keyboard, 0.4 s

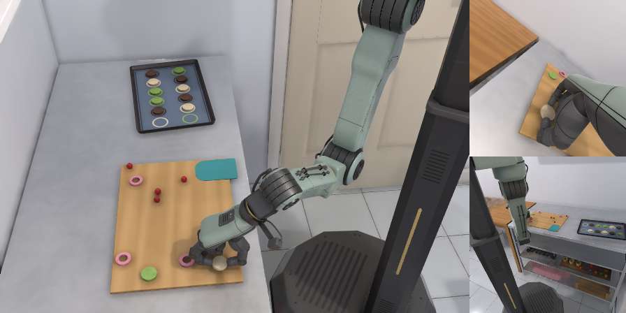R -33 974 719, -2 100 0, -100 -2 1, 17, tips 22 31 129, 23 80 130, 8 52 85, -14 49 76. Base. Camera 1796, 0 67 75, 100 0 0

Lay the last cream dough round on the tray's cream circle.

> a17 r23 w50 x1 index 0 -1 0 ring 0 0 -2
